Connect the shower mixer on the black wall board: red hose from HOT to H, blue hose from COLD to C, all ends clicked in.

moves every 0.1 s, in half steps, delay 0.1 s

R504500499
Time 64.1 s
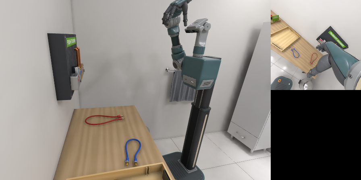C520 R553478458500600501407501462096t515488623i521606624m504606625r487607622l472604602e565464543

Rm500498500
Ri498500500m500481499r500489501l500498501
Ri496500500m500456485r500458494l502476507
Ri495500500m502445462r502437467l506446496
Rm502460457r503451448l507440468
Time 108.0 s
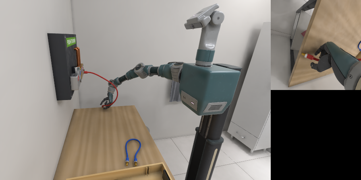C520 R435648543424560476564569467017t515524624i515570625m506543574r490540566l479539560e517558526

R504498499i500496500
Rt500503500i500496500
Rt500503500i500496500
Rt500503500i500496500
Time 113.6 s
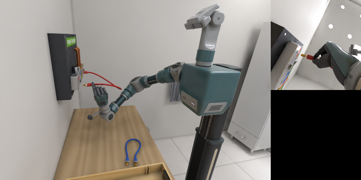C520 R444566450458418538522450416000t514540624i517552626m507546562r490544555l478543550e509580507

Rm500499501
hold
hold
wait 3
R497492497500500504500
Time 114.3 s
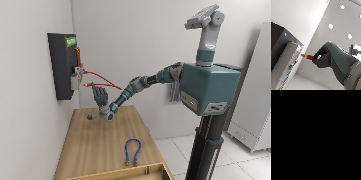C520 R443566450458418538522450416000t514540624i517552626m507545563r490544555l478542550e509580507

R489486493499498509500
R486486492499498509500t505530485i507467481
R489492493498498505500t506535481i508462477
Rt507540476i510458471
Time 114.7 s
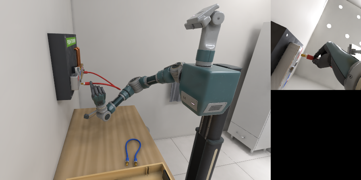C520 R441564449462416538525451417000t514540624i517552626m507545563r490544555l478542550e507580504

R502498499t508544471i511454465
hold
Rt506537478i509459473m500501498r499500499
Rt505530485i507465481l500501499
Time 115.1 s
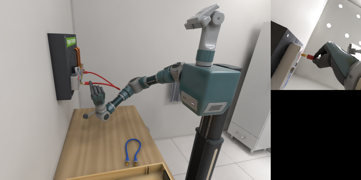C520 R440564449462416539525450417000t514541623i517552626m507545562r490544555l478542550e507580504

Rt504526488i506469484m500500499
Rm500500501l500500501
Rr500500501
Rm500500501
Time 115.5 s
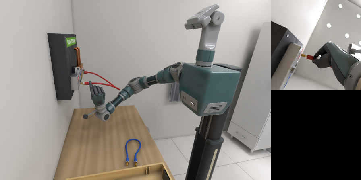C520 R440564449462416539525450417000t514540624i517552626m507545562r489544555l478543550e507581504

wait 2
R499498498
R497498497500498500500
R494498496
R494498496
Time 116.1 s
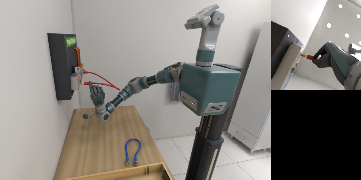C520 R439564449462416539526450417000t514540624i517552626m507545562r490544556l478542551e507581503

R494498496
R495498498
R494502502
R496504508
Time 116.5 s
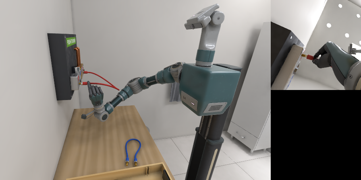C520 R438564448462416539526450417000t514540624i517552626m507545562r490544556l478542551e506581502

R493504505502504499500t505530485i507467481
R492500501501506497500t506535481i508462477
R490500497500506496500t507540476i510457471
R490500497500506496500t508544471i511454465
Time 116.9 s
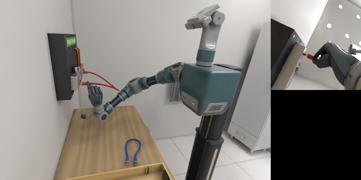C520 R437564449462416539524450417000t514540624i516552626m507545562r490544556l478542551e506581501

Rt510548466i513450459
Rt511550460i514447452
Rt511549461
Ri515446453
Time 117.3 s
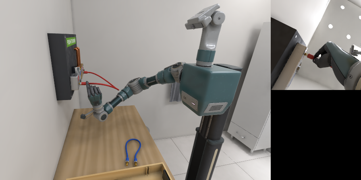C520 R435564449462417540522450416000t514542623i516553626m507545562r490544556l478542551e506581501

R499500498t511547462
hold
Rt511547463
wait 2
R503498497500500500500i515445454
hold
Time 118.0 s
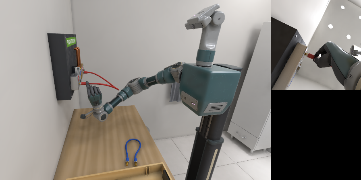C520 R435564449462417540522450416000t514545622i516555625m507545562r490544556l478542551e506581501

hold
hold
R504498499i515445454
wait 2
Ri515445454
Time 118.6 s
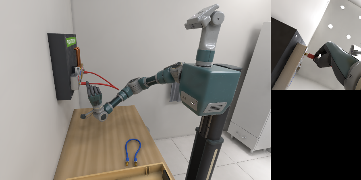C520 R435564449462417540522450416000t514545622i516555625m507545562r490544556l477542551e506581501

Rt511545464i513448460l500499500
Rt507532480i509458474m500500502r500499502l501498502
Rt503504497i503486493m500498506r500498505l501497505
Rt501484502i499510500m500499507r500498505l501499505
Rt501483502i498514500r500498507l501499504
Rt500484501i498515500m500500502
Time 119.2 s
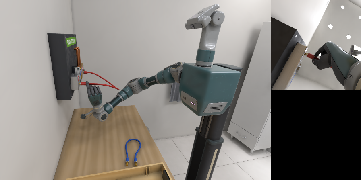C520 R435564449462417540522450416006t515532624i516561625m507544569r490541562l478540556e506581501

Rt500493501i499507500m500500502r500499503l500500502
Rt500499500i500501500r500500502l500500502
Rt500502500m500500502
Rt500502500i500498500m499500502
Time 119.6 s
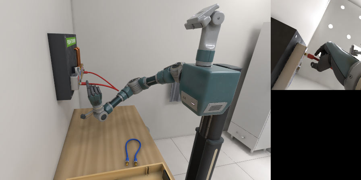C520 R435564449462417540522450416015t515526624i515568625m507544571r490540566l478539559e506581501

R503500497l501500501
R502504495502498495500m500500502
R500508494504498492500
R500506496502500495500
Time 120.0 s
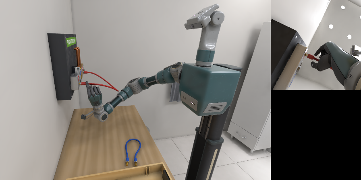C520 R435565449459417538522450416014t515527624i515567625m506544573r490540566l479539559e506581501

Rm500500501
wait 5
R504498500
hold
hold
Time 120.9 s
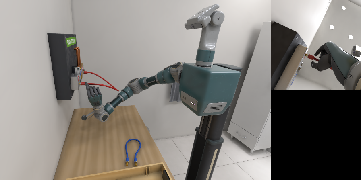C520 R435566448458418538521450416014t515527624i515567625m506544574r490540566l479539559e506582502

hold
R504496499t500503500i500498500
R506492500t500505500i500496500
hold
Rt500504500i500496500
